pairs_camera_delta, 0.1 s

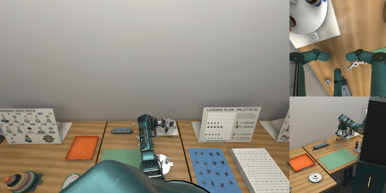R 47 275 858, 0 70 71, -72 49 -48, 42, tips 0 -29 137, 25 14 136, -25 14 136. Base. Head 50 46. Camera 1729, 0 -69 -72

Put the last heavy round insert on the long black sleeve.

position x=-10 y=-12 z=+47 rotation rx=+0.7 ry=-3.3 rz=-3.4 thumb thumb_x=+0 thumb_y=+0 thumb_z=-1 index index_x=+0 index_y=+1 index_z=+0 middle middle_x=+0 middle_y=+0 middle_z=+0 | base forward=+0 left=+0 turn_left=+0.0 | head pan=-0.1 tilt=+0.0
